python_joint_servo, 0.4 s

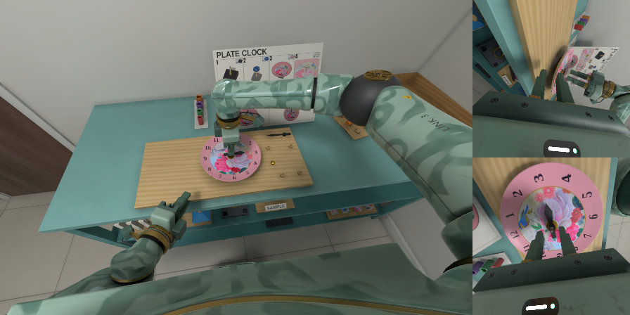R joints 85 13 -99 77 109 -92 4, 500 -41 95, -1 -1 -100, -100 0 1, 30. L joints 3 47 -61 133 -22 -58 -8, 341 110 79, 82 -37 -44, 40 -19 90, 20. Torso joints 357. Base. Head -8 56. Camera 130 -10 582, 56 -8 -83, -14 -99 0
right.servo_j([1.484, 0.224, -1.727, 1.346, 1.911, -1.610, 0.064])
right.gripper.move(0.030)
left.servo_j([0.047, 0.815, -1.057, 2.318, -0.389, -1.014, -0.144])
left.gripper.move(0.020)
torso.move(0.357)
base.move(0.000, 0.000, 0.000)
head.move(-0.137, 0.973)

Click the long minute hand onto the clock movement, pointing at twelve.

right.servo_j([1.535, 0.356, -1.692, 1.385, 1.972, -1.664, -0.009])
right.gripper.move(0.033)
left.servo_j([0.048, 0.814, -1.057, 2.318, -0.388, -1.015, -0.144])
